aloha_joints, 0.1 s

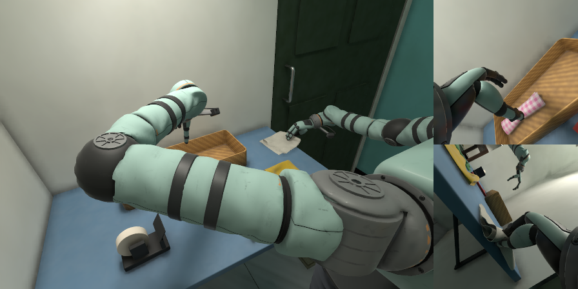R joints 56 29 -13 37 137 -86 -84, 650 -181 798, 34 55 -77, 4 81 59, 0, tips 13 31 106, 19 43 106, 7 42 106. L joints 94 81 -79 106 78 -67 76, 612 302 1002, 17 9 -98, -99 0 -17, 68, tips 13 1 105, 18 -80 105, 3 -80 105. Torso joints 196. Base. Camera -20 436 1370, 77 -31 -56, -42 -91 -8
[1.648, 1.420, -1.387, 1.843, 1.355, -1.175, 1.334, 0.85, 0.013, 0.001, 0.105, 0.018, -0.080, 0.105, 0.003, -0.080, 0.105, 0.976, 0.512, -0.227, 0.642, 2.391, -1.502, -1.471, 0.00, 0.013, 0.031, 0.106, 0.019, 0.043, 0.106, 0.007, 0.042, 0.106, 0.196, 0.000, 0.000, 0.000]

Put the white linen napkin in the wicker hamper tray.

[1.649, 1.420, -1.387, 1.843, 1.355, -1.176, 1.334, 0.85, 0.013, 0.001, 0.104, 0.018, -0.080, 0.105, 0.003, -0.080, 0.106, 0.967, 0.519, -0.232, 0.674, 2.381, -1.490, -1.457, 0.01, 0.015, 0.058, 0.095, 0.016, 0.026, 0.098, 0.004, 0.033, 0.101, 0.196, 0.000, 0.000, 0.000]
